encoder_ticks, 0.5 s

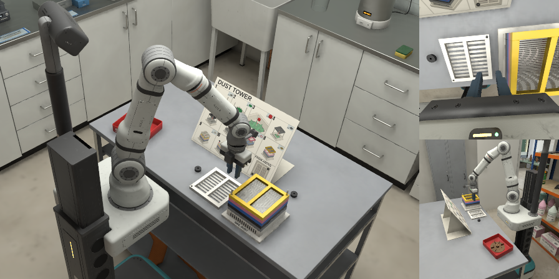R joints 37 10 129 -1 41 -37, 364 -229 992, 0 -1 -100, 1 -100 1, 26. Torso joints 513. Base. Camera -716 -1026 2283, 58 50 -65, 68 -73 6
2466,2166,3513,2041,2511,1630,26,513,0,0,2048

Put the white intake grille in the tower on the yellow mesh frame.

2360,2236,3620,2045,2336,1733,26,513,0,0,2048
